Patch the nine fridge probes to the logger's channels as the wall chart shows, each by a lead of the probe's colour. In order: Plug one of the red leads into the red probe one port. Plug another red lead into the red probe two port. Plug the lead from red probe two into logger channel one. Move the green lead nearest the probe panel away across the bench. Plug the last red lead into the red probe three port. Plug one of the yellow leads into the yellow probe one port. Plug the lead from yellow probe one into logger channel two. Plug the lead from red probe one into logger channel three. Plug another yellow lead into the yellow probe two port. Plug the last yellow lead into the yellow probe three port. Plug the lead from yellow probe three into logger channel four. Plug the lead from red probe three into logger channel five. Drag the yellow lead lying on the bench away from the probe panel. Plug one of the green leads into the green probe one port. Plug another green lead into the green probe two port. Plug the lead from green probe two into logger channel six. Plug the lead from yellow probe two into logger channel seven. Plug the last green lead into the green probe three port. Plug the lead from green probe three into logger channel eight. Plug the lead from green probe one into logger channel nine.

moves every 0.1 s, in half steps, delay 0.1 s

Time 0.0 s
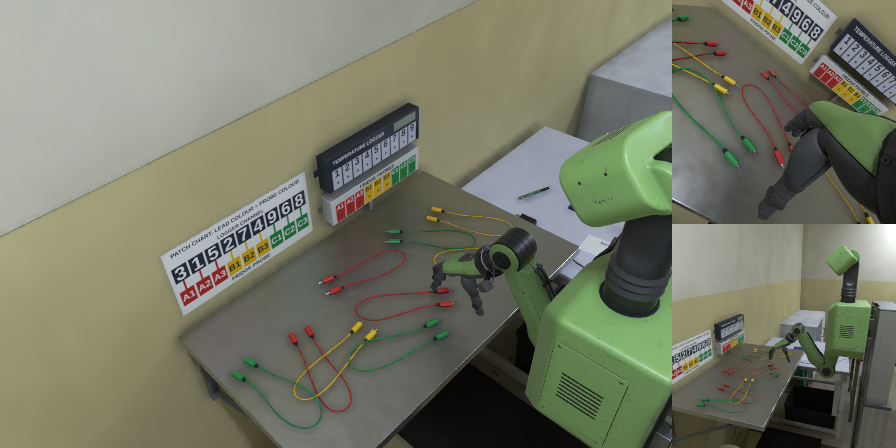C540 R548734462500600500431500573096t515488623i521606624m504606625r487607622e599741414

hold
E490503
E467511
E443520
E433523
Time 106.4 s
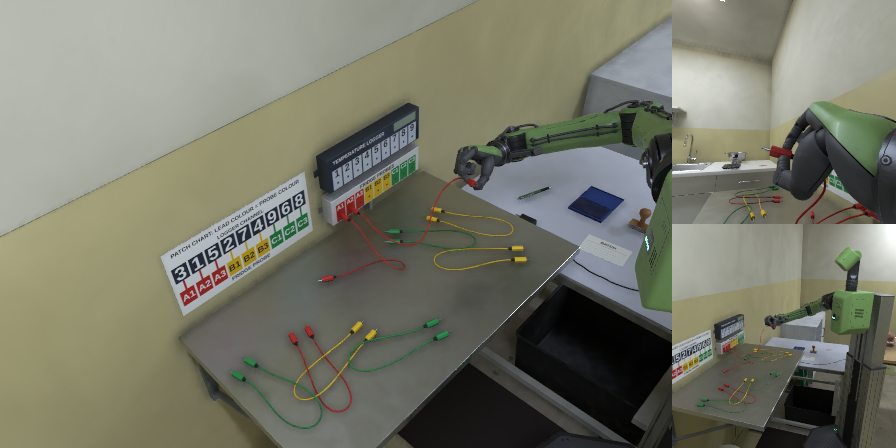C540 R555697512447536423437423508001t518535606i518557608m507545562r490543555e663685536

R412488476472550506500t502518490i504483489
R417482479470548503500t502520488i504481487
R422478483467548499500t503522486i505480485
R428474486464544495500t503523485i505479484
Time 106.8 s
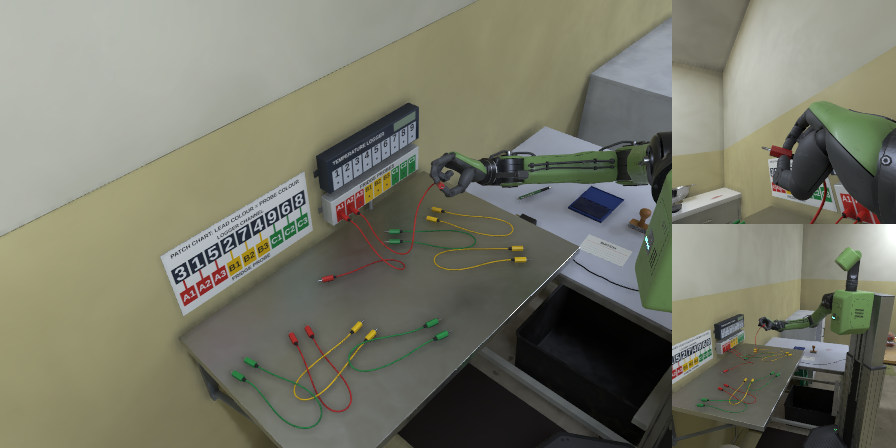C540 R537693509423520440447428544001t518535606i519557607m507545562r490543556e658707523

R434474492461542491500
R439480498459538488500
R444486505458534484500
R447496509456530481500
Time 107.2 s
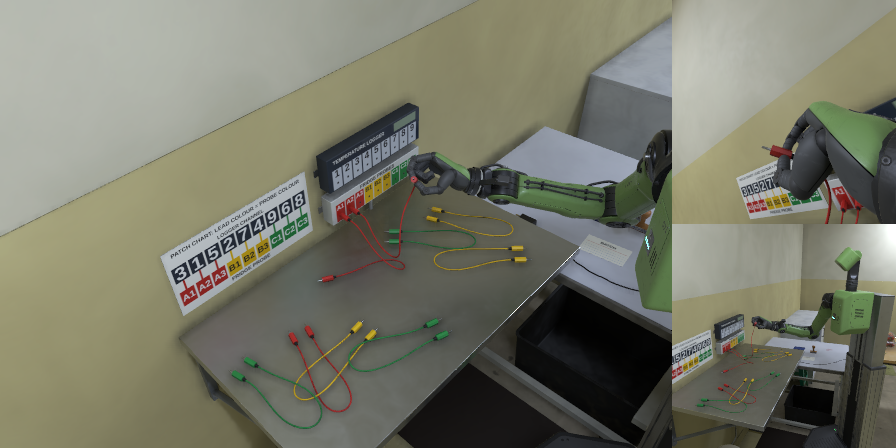C540 R524688509410512459459450576001t518535606i518557607m507545562r490543556e646722508

R451502514454528479500
R453510517455524476500t503521487i505480486
R456518521455522476500t503521486i505479485
R457524522454522475500t503522485i505479484
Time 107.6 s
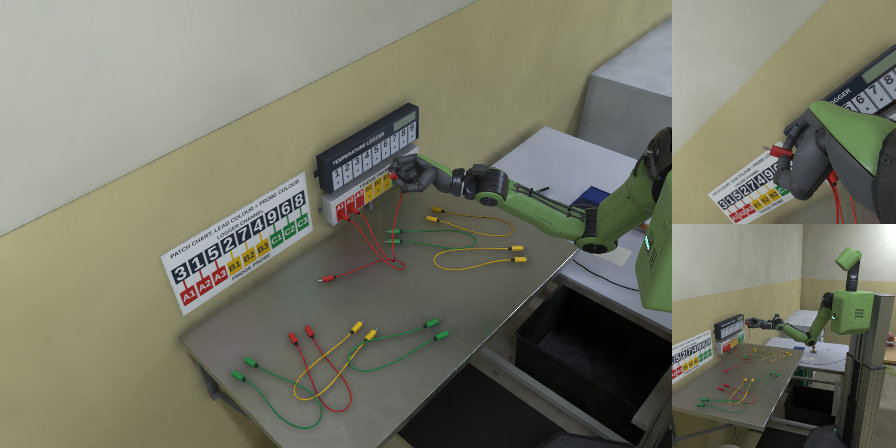C540 R514691513405515471469484594001t518535606i518557607m507545562r490543556e630727498

R458528521455520473500
R463530520454520472500
R468532521454522472500
R472532523457522472500
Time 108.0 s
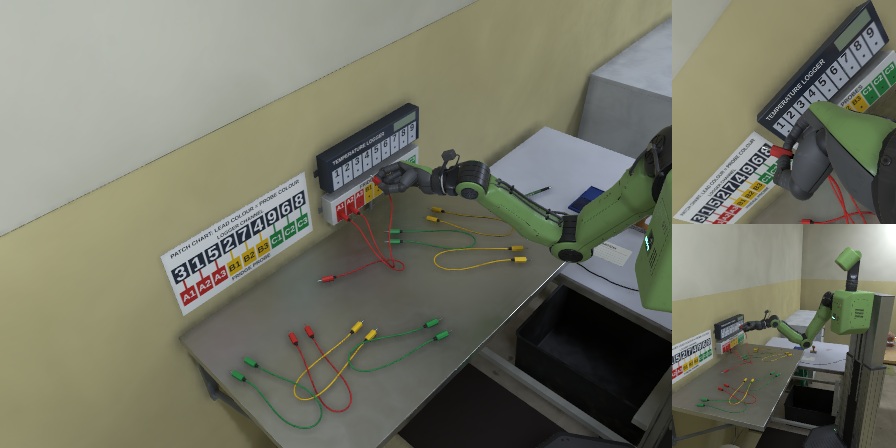C540 R506697517405525479484521596001t518535606i518557607m507545562r490543556e614725493

R475532523457524472500
R480530520457526472500
R484528515459526471500
R489524508460526470500
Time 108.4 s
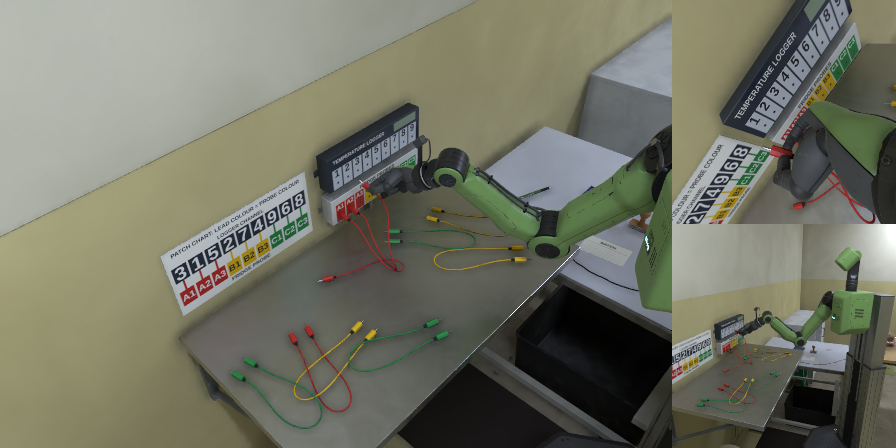C540 R501704522409538486508551585001t518536606i518557607m507545562r490543556e601718492

R494518505461526467500
R499512498462526466500
R499506496465526466500
R498504497467526465500
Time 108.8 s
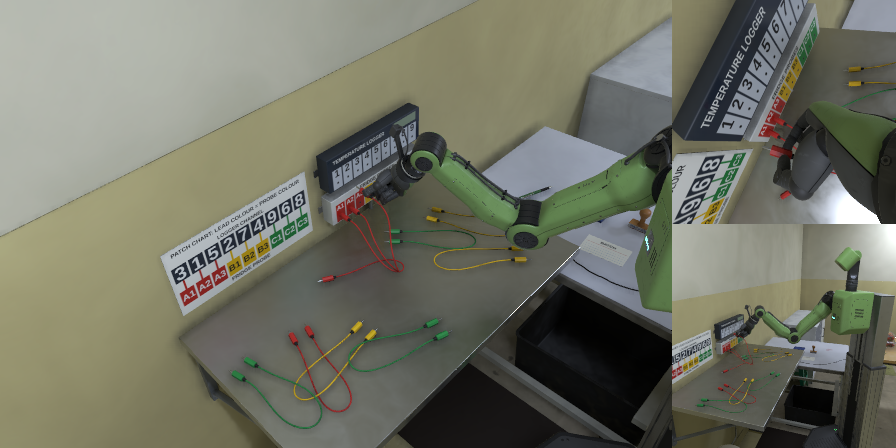C540 R501708522417555490537567564001t518536606i518557607m507545562r490543556e588708492

R493502500472522466500
R485506514484512475500
R476512528492504486500t503521487i505480486
R475512533498500494500t503517490i504483489r500500499
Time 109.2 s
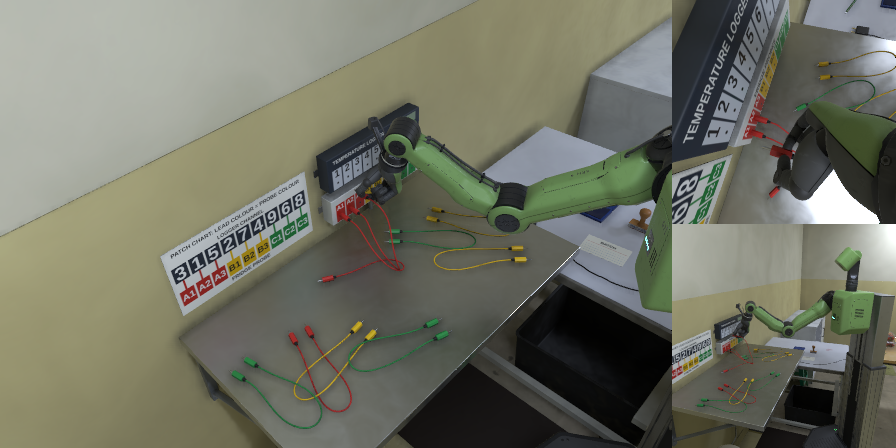C540 R498710524427568489555567550001t518536606i518557607m507545562r490543556e578697493

R479506528500500497500t502515492i503485491
R489502516t503517490i504483489
R496500505t502513493i503486492
Rt501510495i502489494
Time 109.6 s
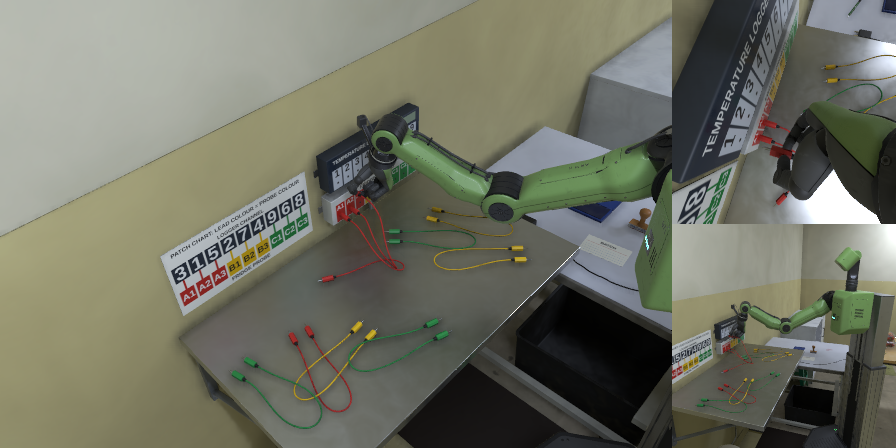C540 R495711528428569489556566550001t518535606i518557608m507545562r490543555e577693495

hold
Rr500500501
hold
hold
R494498505500502500500
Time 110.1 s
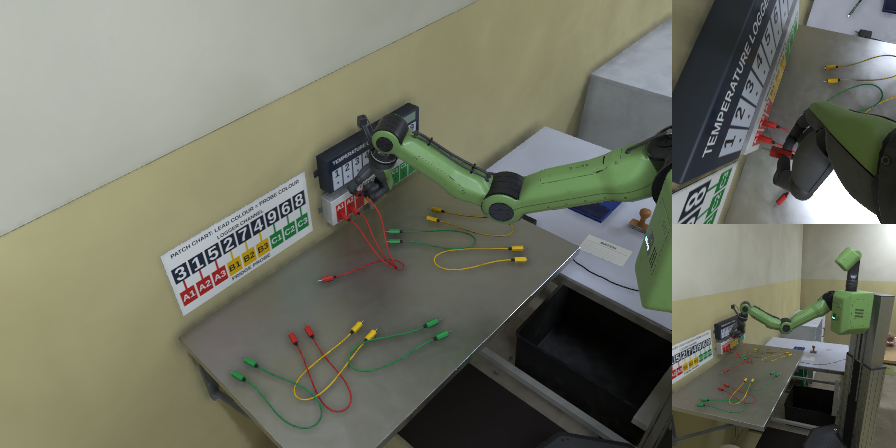C540 R495711528428569489556566550002t518535606i518557608m507545562r490543556e577693495

R487498512498504501500
R483498518498506501500
R485500516498506501500
R485498516500506503500
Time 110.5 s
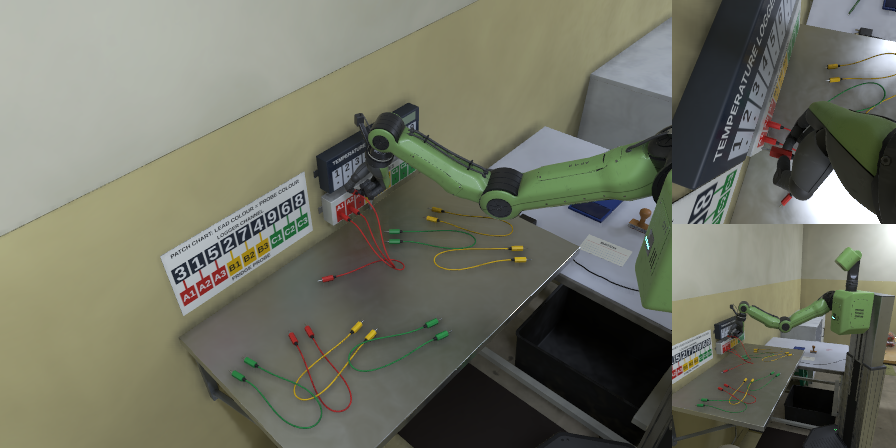C540 R492711531428568491557567548002t517535606i518557608m507545562r490543556e575689496

R486498515500504503500
R491500512
R493500508
R496500505
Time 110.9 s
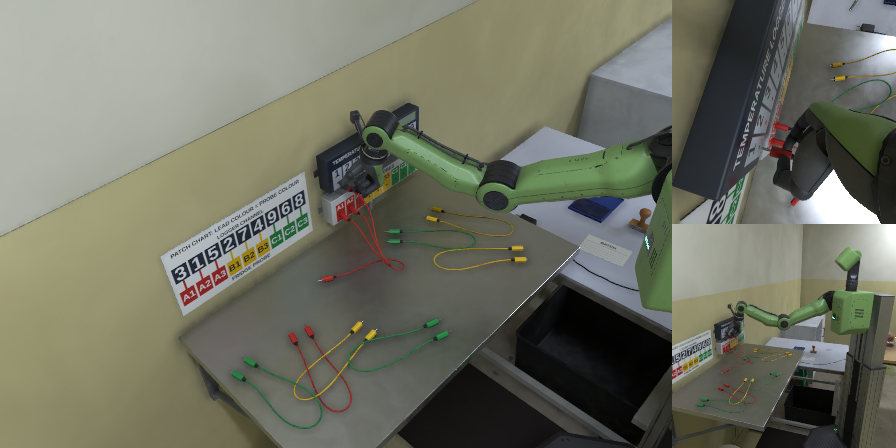C540 R490711533427567492557568546002t517535606i518557608m507545562r490543556e573686496

R496498505
R496500505
hold
R497500502
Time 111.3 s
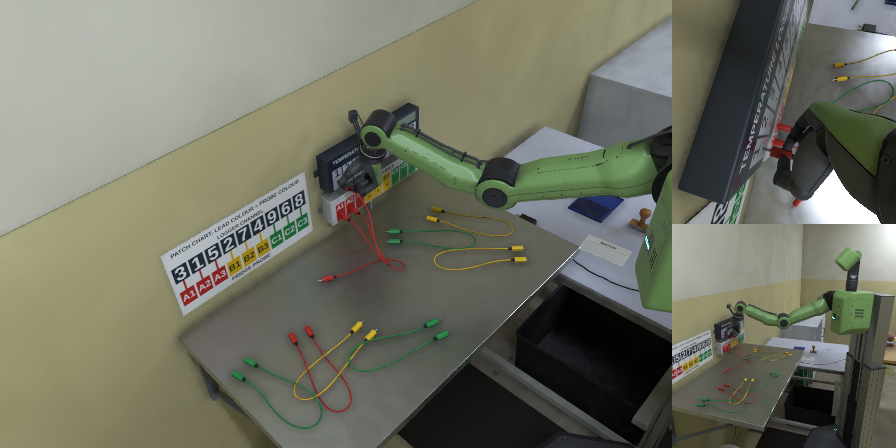C540 R489711534426567492557568546001t517535606i518557608m507545562r490543556e573685497

Rt503513493i503487492
Rt503516491i503485490
Rt503518490i504483489
Rt503520488i504481487
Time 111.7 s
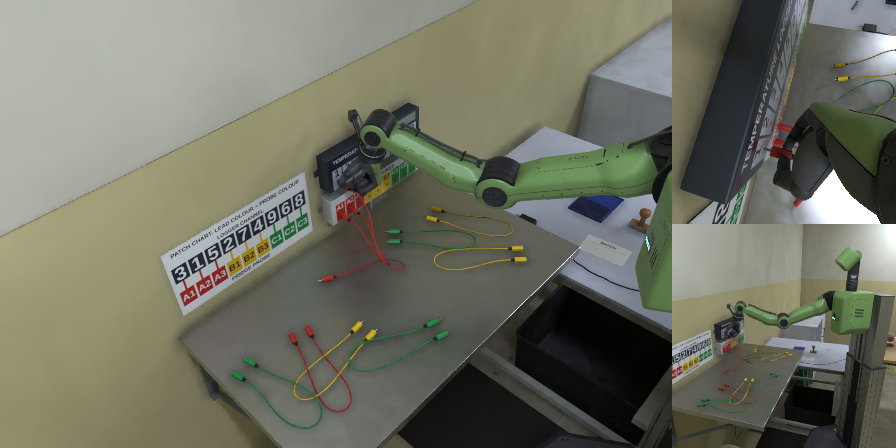C540 R489711534426567492557568546001t517535606i519557608m507545562r490543556e573684497

Rt504523485i505479484
R494500505
R487500510
R485500514498502501500
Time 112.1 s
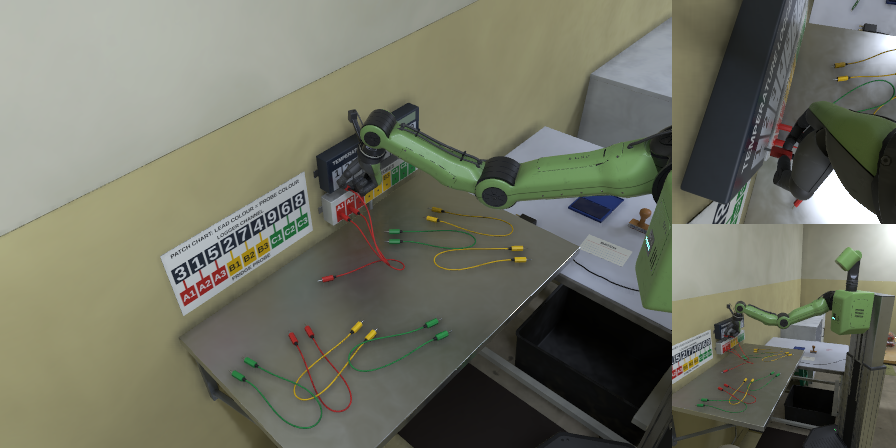C540 R488711534426567492557568546001t517535606i518557608m507545562r490543556e572683497

R487500512
R487498512
R485498514
R484498515
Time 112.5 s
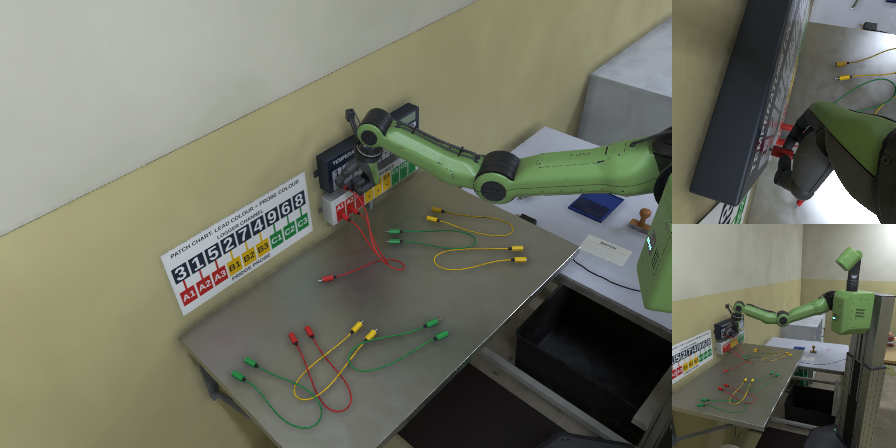C540 R487711535426567492557568545001t516536605i518558607m507545562r490543556e571680497

R484498515
hold
hold
R494500505
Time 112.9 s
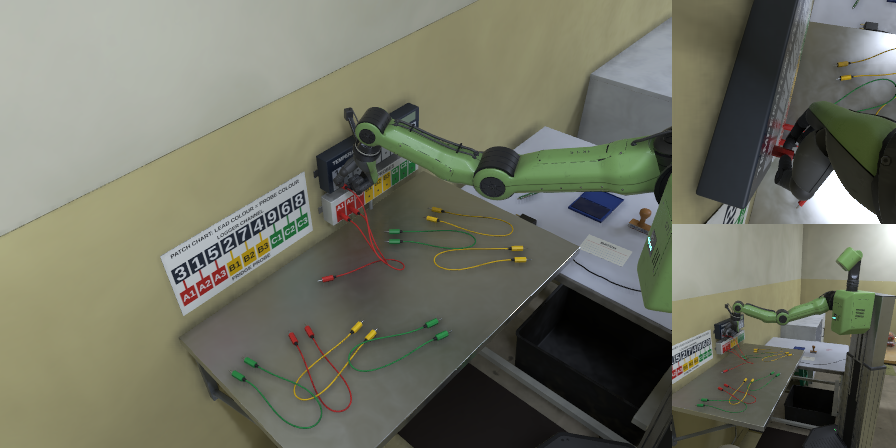C540 R486711536426567492557569545001t516536605i518558607m507545562r490543556e571679498

R500500500
R500500497
R502500496t503517490i504483490
Rt500506497i501494497
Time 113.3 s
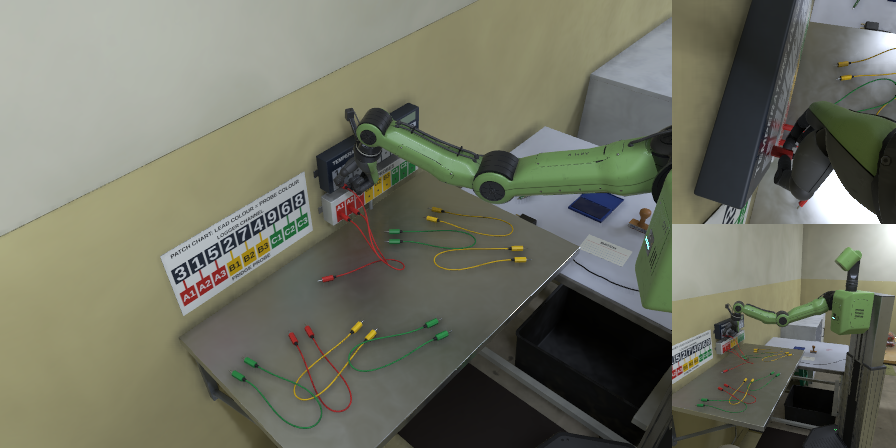C540 R487711536426567492557569545001t517536606i518558607m507545562r490543556e572681497

Rt499499500i500501500
Rt500498500i500502500
Rt500496501i500503500
Rt500496501i500503500
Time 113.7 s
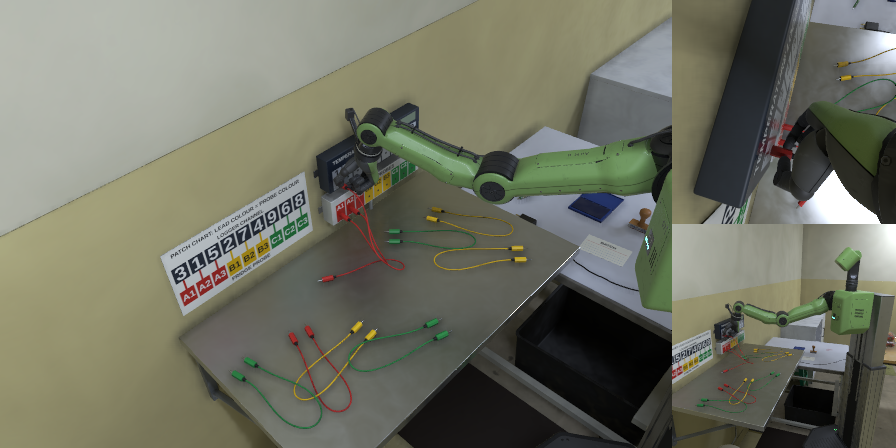C540 R487711536426567492557569545005t517533606i518561608m507545562r490543556e572681497

Rt499497500
Rt500499499
Ri499502499m500499504r500498504
Rt501500500m500499506r500499505
Ri500501500m500500506r500499505
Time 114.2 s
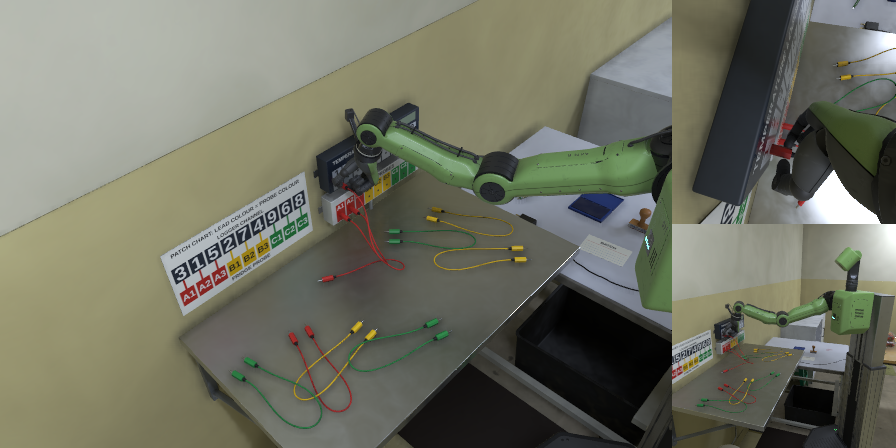C540 R487711536426567492557569545009t517530606i518564607m507545564r490542558e572681497

Rm500500506r500499505
Rm500500505r500499505
R503498500m500499505r500499504
R510492500502500499500
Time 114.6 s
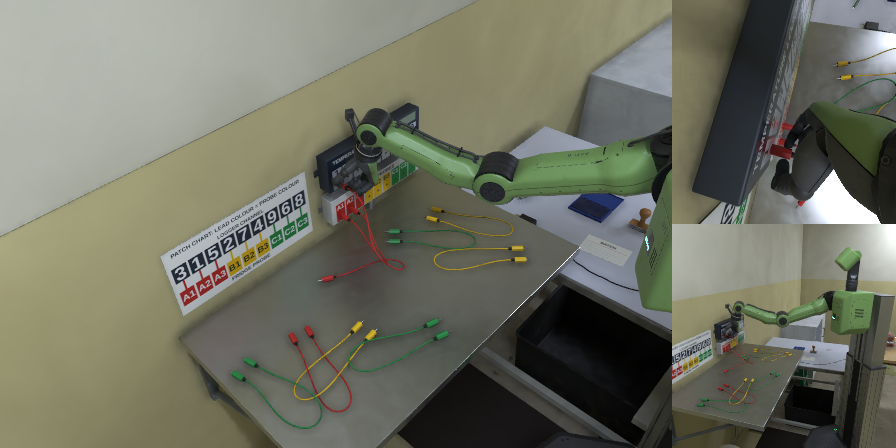C540 R487711536426567492557568545009t517530606i518564608m507544572r490541565e572682497

R520484497
R530480493502500499500
R537480490504500499500
R556490488506500498500
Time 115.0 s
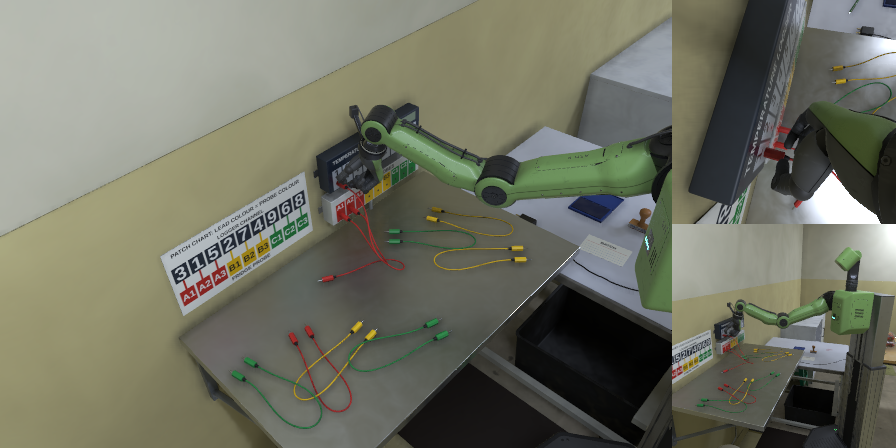C540 R491708535427568493558567546009t517530606i518564608m507544574r490540566e575687498

R574502492508498494500
R585528514510496487500
R591548539514494482500
R592558554516490478500
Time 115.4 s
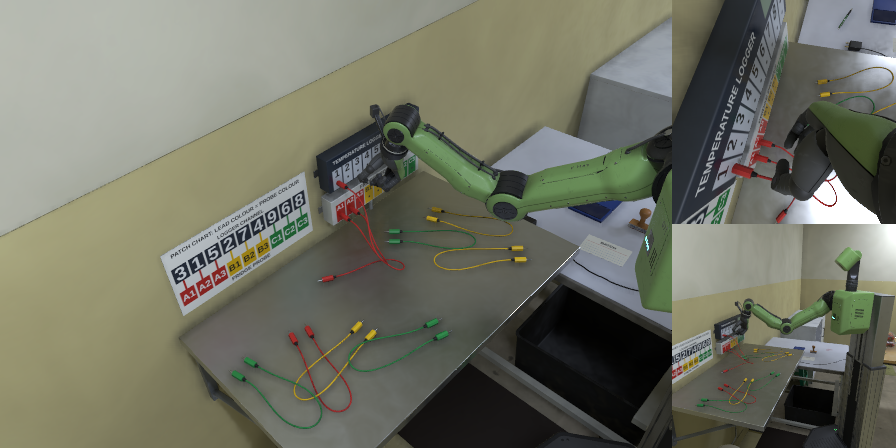C540 R507710536431572497560561552009t517530606i518564608m507544574r490540566e585700501

R593558558515488476500
R595554557517488475500
R598550554515488474500
R599546553516486471500
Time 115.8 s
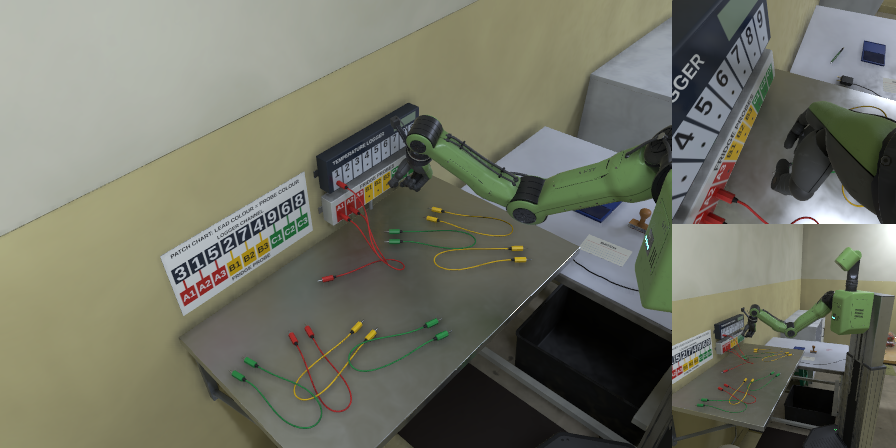C540 R527723548444583501564543563009t517530606i518564608m507544574r490540566e601708509

R602542554517484470500
R605536554516482468500
R608530552517482465500
R609522549515480464500
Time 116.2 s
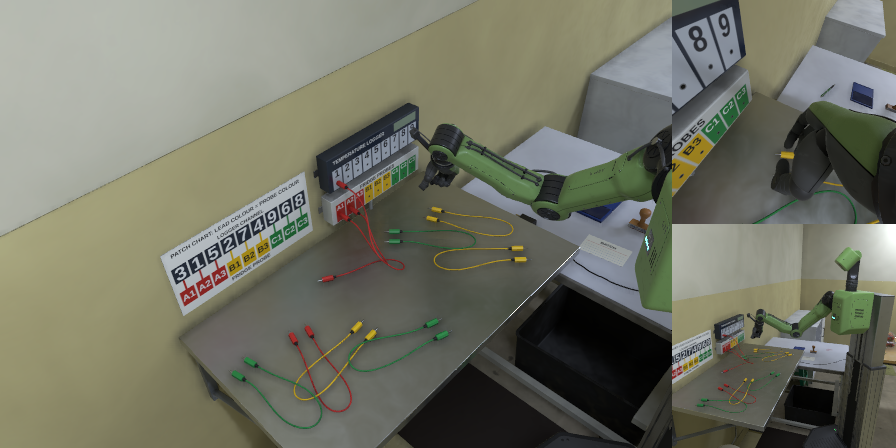C540 R550731559463593506563520575009t517530606i518564608m507544574r490540566e618711516

R609516546516478461500
R605508541515478459500
R599502536513478460500
R576498528511482467500
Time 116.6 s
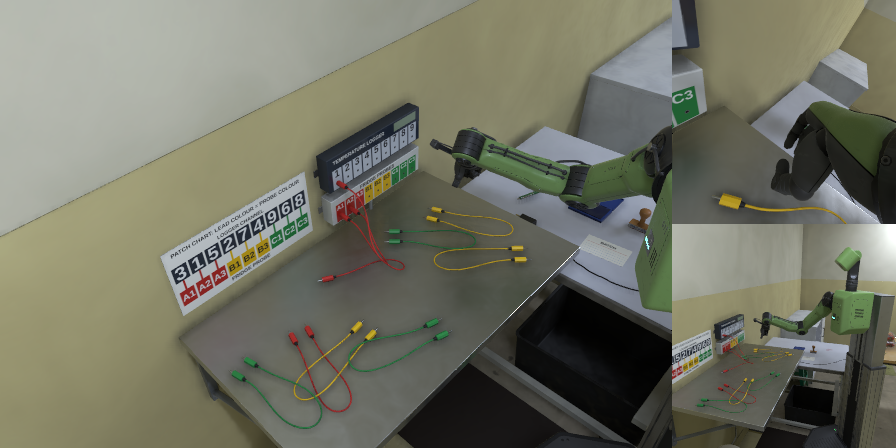C540 R573735569489599513552495585009t517530606i518564608m507544574r490540566e636709523

R550496517508486477500
R526496508503492488500
R510498503501498494500
hold
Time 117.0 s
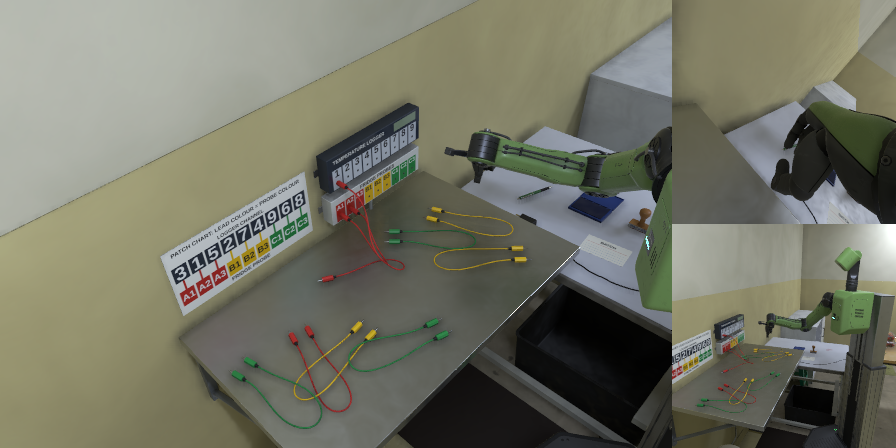C540 R583734572502599517543484589009t517530606i518564608m507544574r490540566e642706526

hold
B500500501
B500500510
B500500525
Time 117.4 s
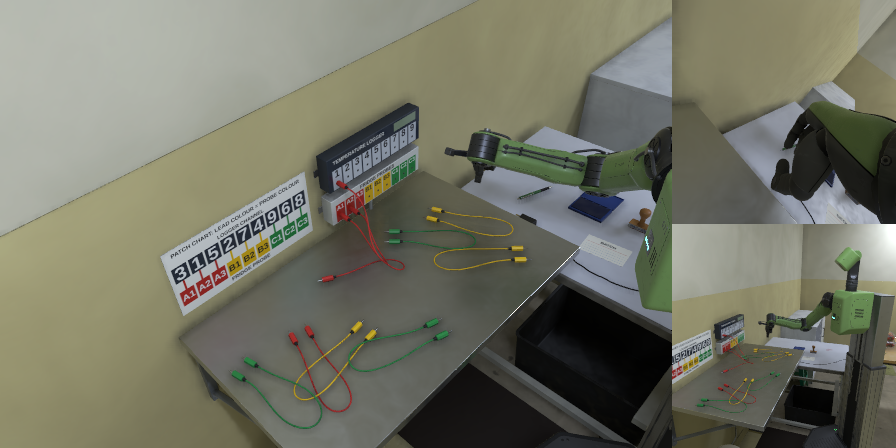C540 R583734572503599517543484589009t517530606i518564608m507544574r490540566e641706526

R498500497 B500500544
B500500558
R496500498 B500500567
B500500569
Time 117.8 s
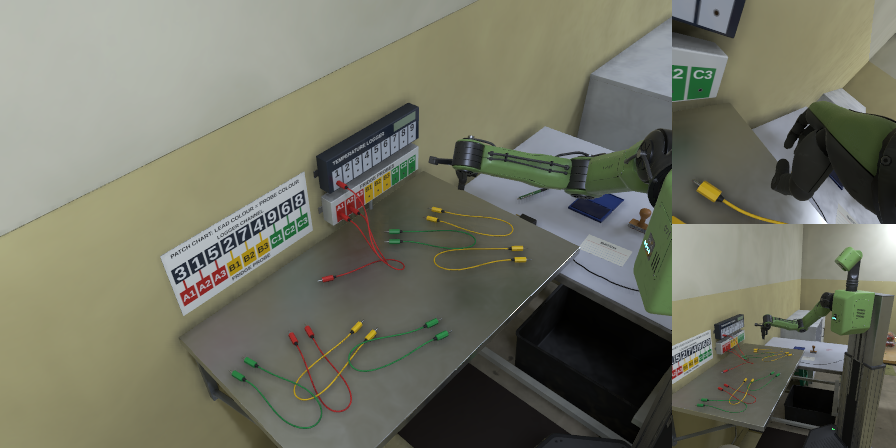C540 R561734562500599517531484594009t517530606i518564608m507544574r490540566e624706523

R511496499 B500500565
B500500555
B500500541
R513498506 B501500524
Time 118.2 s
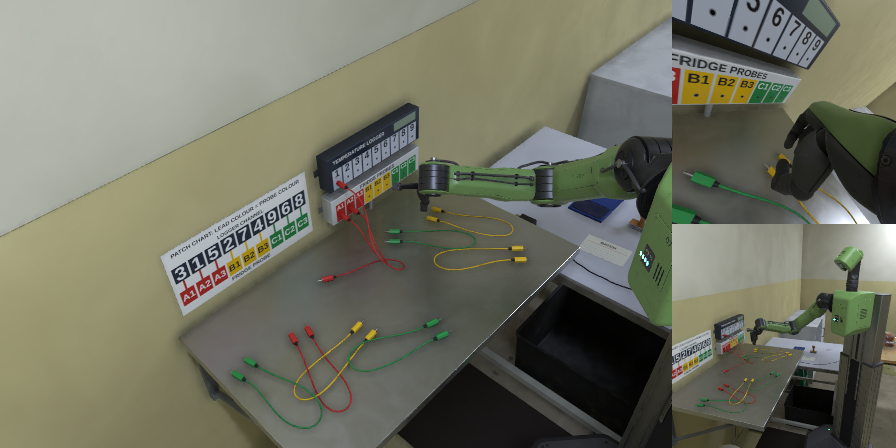C540 R536734543497599517514484598009t517530606i518564608m507544574r490540566e607707517

hold
R511500509
hold
R512498507
